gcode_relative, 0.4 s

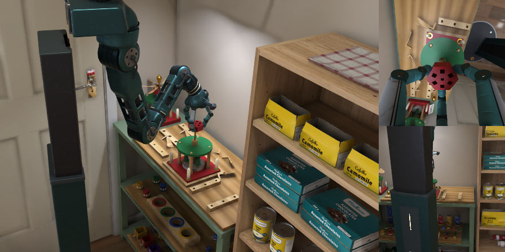R 413 182 241, 1 0 -100, -100 8 -1, 49, tips 0 -32 152, 29 17 152, -29 17 152. Base. Camera -140 -1405 1193, 27 82 -50, 96 -29 4

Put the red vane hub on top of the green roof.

G91 G1 X-0.1 Y0.1 Z-15.4 A0.0 B0.0 C0.0 S34.8
